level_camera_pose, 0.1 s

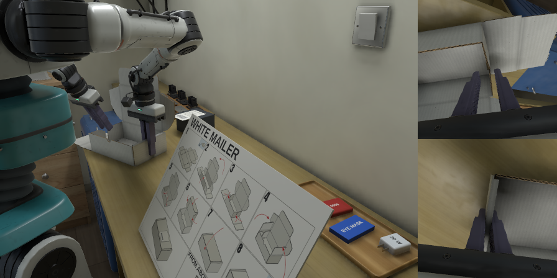R -211 463 1038, 0 100 0, -81 0 59, 9. L -393 415 1166, 28 88 38, -80 0 60, 28. Base. Camera 494, -1 38 93, 100 3 0
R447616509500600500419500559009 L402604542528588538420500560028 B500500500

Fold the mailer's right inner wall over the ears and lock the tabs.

R450616507500600500419500559000 L398597540524591533419501559000
